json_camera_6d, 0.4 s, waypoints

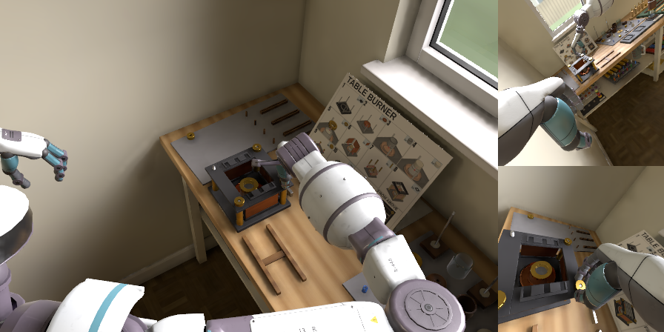R 103 35 1263, 0 66 75, 9 -75 66, 16, tips 20 40 152, 34 78 154, 8 75 153. L -518 29 1105, 1 66 75, -93 28 -23, 58, tips 21 -19 153, 30 -97 154, 6 -97 155. Base. Camera 1100, 0 -66 -75
{"right": {"position": [0.103, 0.035, 1.263], "rotation": [-0.996, -0.071, 0.057, 0.091, -0.745, 0.661], "gripper": 0.016, "thumb": [0.020, 0.040, 0.152], "index": [0.034, 0.078, 0.154], "middle": [0.008, 0.075, 0.153]}, "left": {"position": [-0.518, 0.029, 1.105], "rotation": [0.364, 0.700, -0.614, -0.931, 0.279, -0.234], "gripper": 0.058, "thumb": [0.021, -0.019, 0.153], "index": [0.030, -0.097, 0.154], "middle": [0.006, -0.097, 0.155]}, "base": [0.000, 0.000, 0.000]}

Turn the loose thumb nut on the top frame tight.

{"right": {"position": [0.101, 0.034, 1.264], "rotation": [-0.664, -0.560, 0.495, 0.748, -0.498, 0.439], "gripper": 0.001, "thumb": [0.025, 0.068, 0.142], "index": [0.031, 0.062, 0.149], "middle": [0.008, 0.064, 0.148]}, "left": {"position": [-0.519, 0.029, 1.105], "rotation": [0.364, 0.700, -0.614, -0.931, 0.279, -0.234], "gripper": 0.058, "thumb": [0.022, -0.019, 0.153], "index": [0.030, -0.098, 0.155], "middle": [0.006, -0.097, 0.154]}, "base": [0.000, 0.000, 0.000]}
